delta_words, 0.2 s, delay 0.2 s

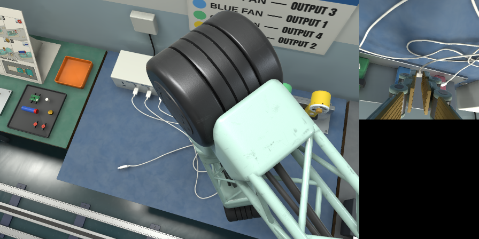R 87 983 327, 0 62 79, -100 -1 2, 11. Base. Camera 1060, -8 94 34, 100 9 0

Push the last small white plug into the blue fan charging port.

R right 26 down 13 away 32 cw 13 tipright 1 close 5 B500500500
